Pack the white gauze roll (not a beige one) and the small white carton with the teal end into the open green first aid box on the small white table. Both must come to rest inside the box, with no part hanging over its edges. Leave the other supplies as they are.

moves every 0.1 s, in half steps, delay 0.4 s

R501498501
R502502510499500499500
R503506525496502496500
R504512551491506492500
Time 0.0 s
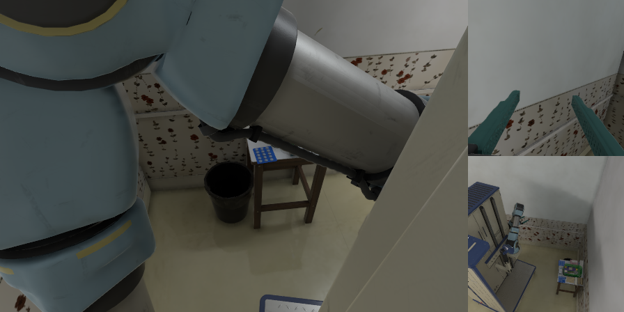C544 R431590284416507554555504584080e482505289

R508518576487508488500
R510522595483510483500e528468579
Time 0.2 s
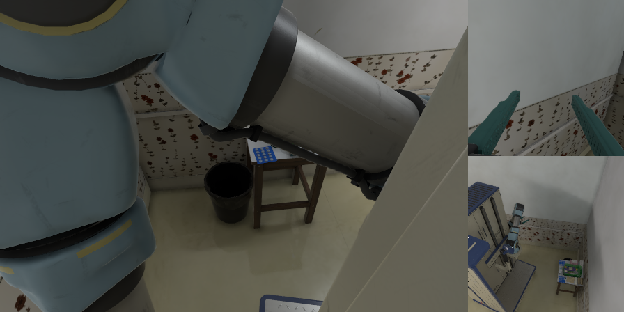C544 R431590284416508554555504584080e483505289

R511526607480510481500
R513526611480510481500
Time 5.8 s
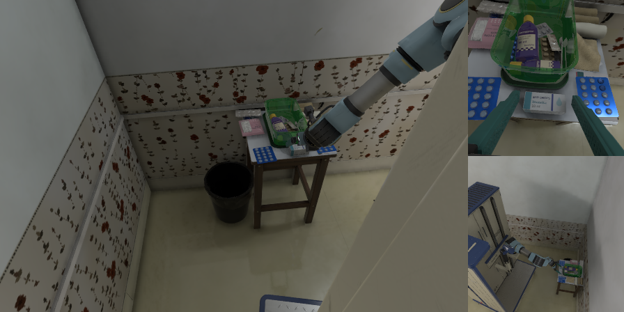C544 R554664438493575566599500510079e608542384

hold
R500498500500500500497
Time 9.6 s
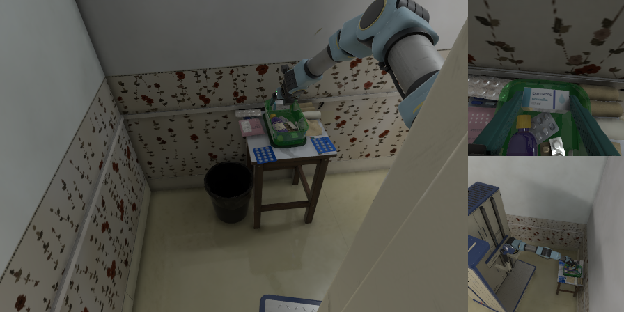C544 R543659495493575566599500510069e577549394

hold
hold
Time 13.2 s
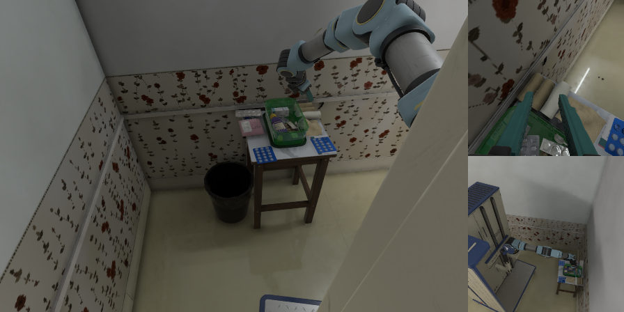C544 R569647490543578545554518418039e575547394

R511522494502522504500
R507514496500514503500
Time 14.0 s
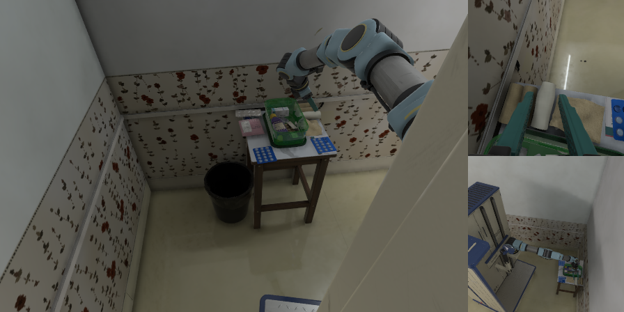C544 R576656488550581529522520405039e571562395

R501512501500496503500
R503524503499494507500
R502532504499494507500
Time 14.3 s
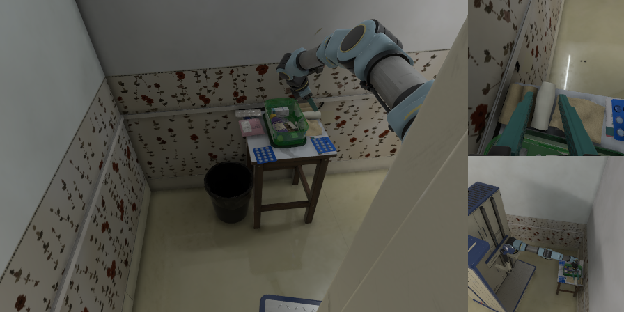C544 R576656488551581529522521405039e571562395

R500532506500496506500
R500532506500498503500
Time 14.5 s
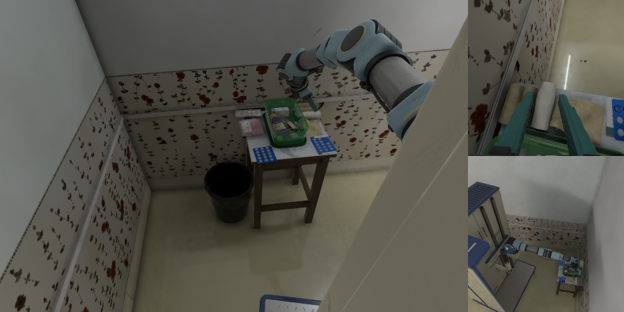C544 R576658488550582530523521405039e571563395

R500528506
R496528504
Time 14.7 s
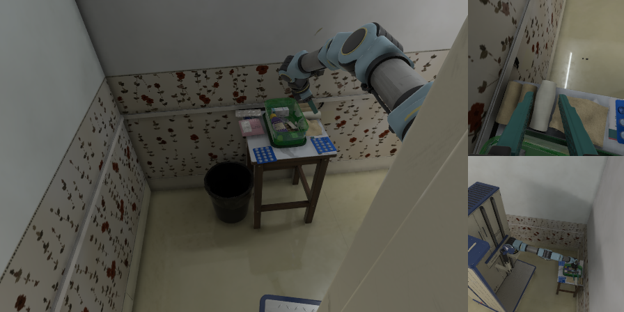C544 R576660489547583530524521405039e572564395

R499522504
R500514503
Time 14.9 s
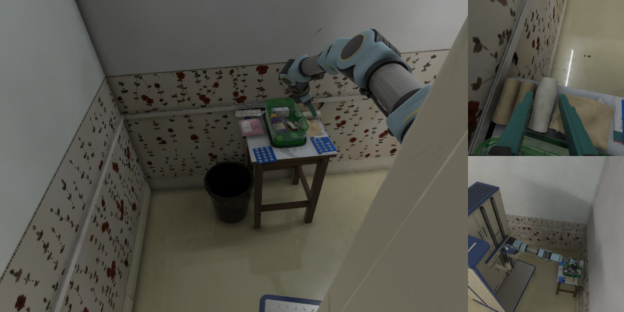C544 R576664489545584531525521405039e572567395

hold
hold
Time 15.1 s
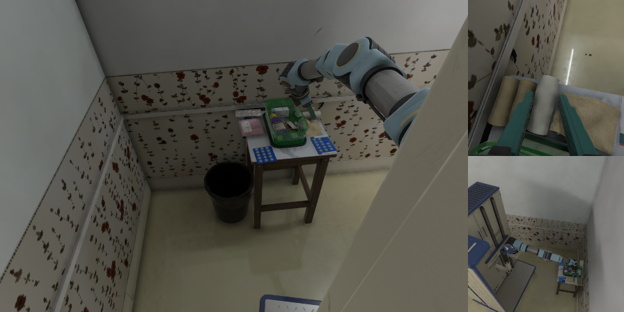C544 R576668490545584530525521405039e569573394

R500498500500498500483
hold
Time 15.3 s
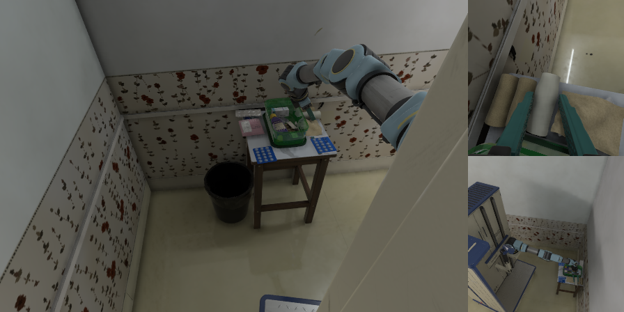C544 R576670491545584530525521405039e568575394

R501498499
R501498499500500500493
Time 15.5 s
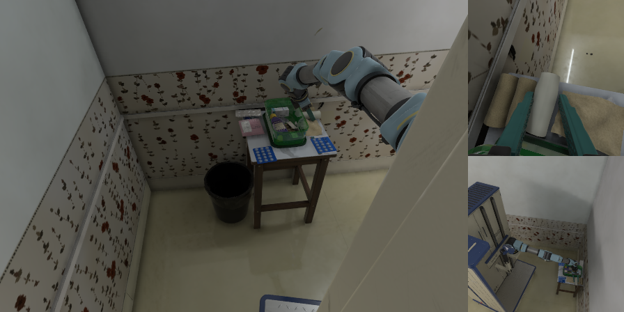C544 R576670491545584531525521405039e568575394

hold
hold
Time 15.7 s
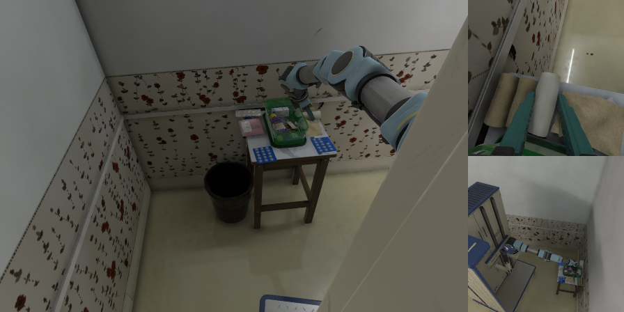C544 R576670491545584531526521406025e568575394

hold
hold
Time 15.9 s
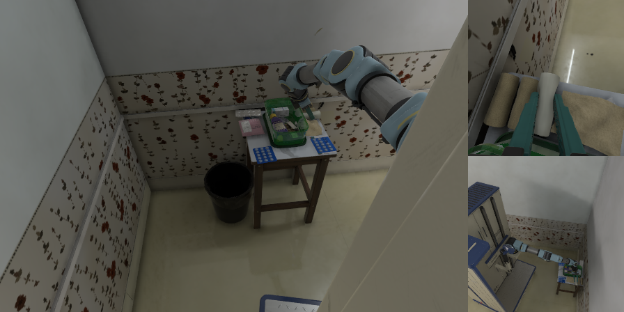C544 R576670491545584531526521406020e568575394

hold
R499498499500500500503
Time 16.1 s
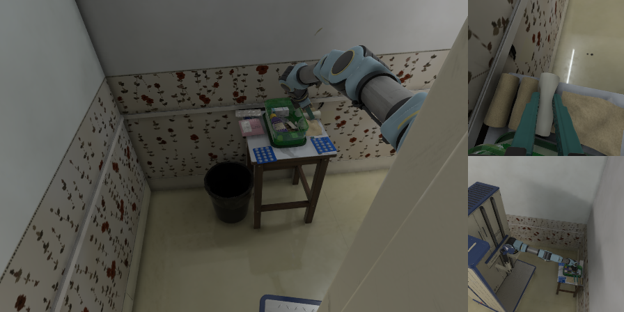C544 R576670491545584531526521406019e568575394

R501498499
R501498499
R501498499500500500497
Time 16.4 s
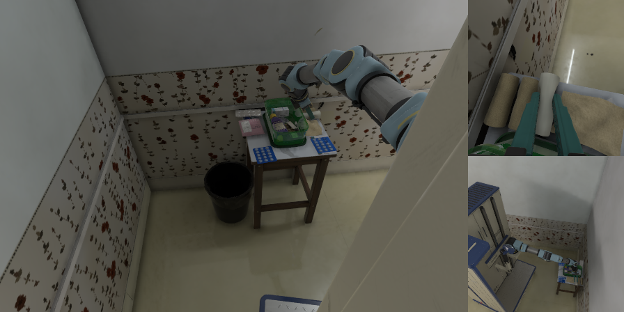C544 R576670491545584531526521406019e568575394

hold
hold
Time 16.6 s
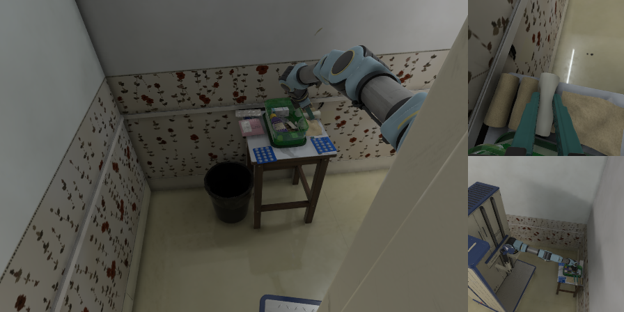C544 R576670491545584531526521406022e568575394

hold
hold
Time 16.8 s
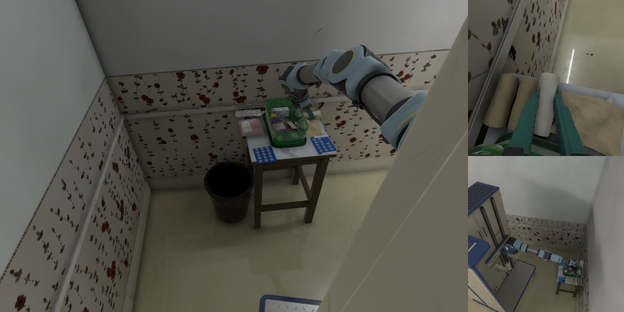C544 R576670491545584531526521406023e568575394

hold
hold
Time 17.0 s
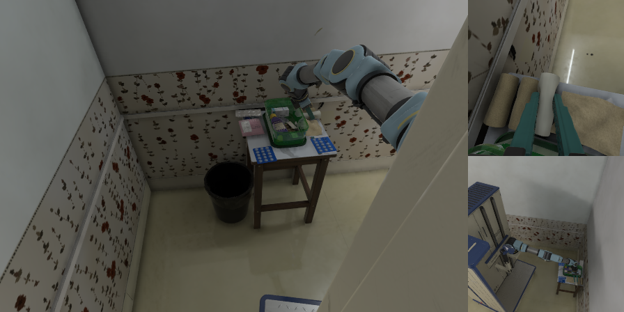C544 R576670491545584531526521406021e568575394

hold
hold
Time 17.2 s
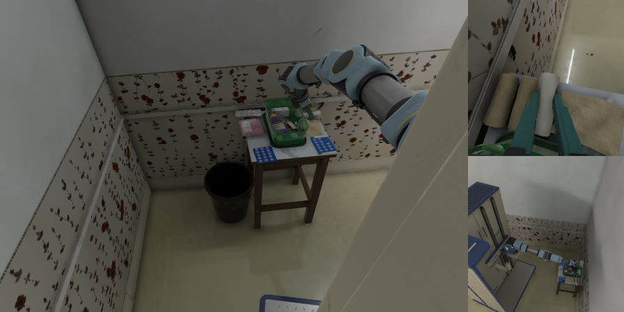C544 R576670491545584531526521406021e568575394

hold
hold
hold
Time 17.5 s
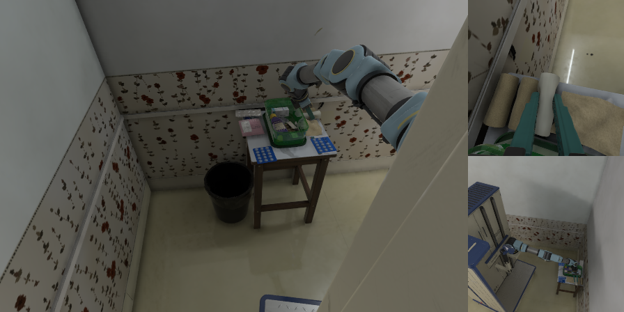C544 R576670491545584531526521406021e568575394

R500484500
R501468499
R501444499499502501500e523456502
R503424500
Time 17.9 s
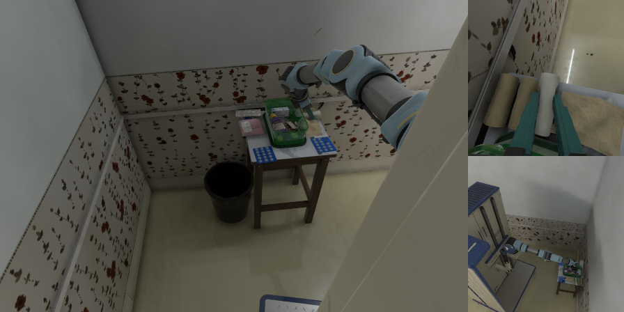C544 R576670491545584531526521406021e568575394

R504406498497502500500
R500402492496504499500
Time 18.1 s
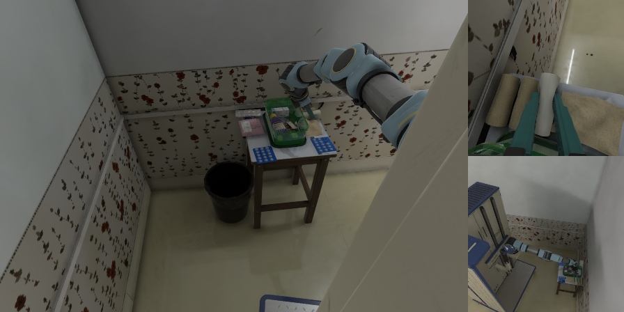C544 R576667491545584531526521406021e569571394

R478424468493508499500
R455456440489510497500
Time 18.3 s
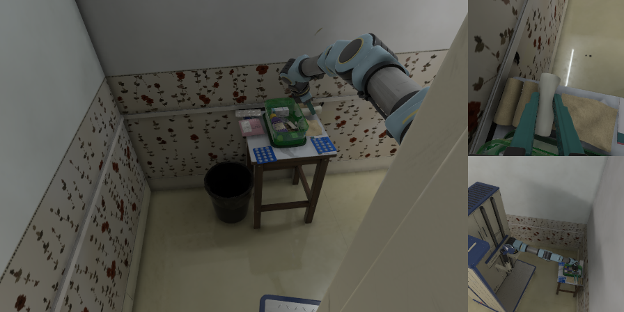C544 R576662491545584530525520405021e571569395

R443482424487510496500e489462497
R438496417489512497500
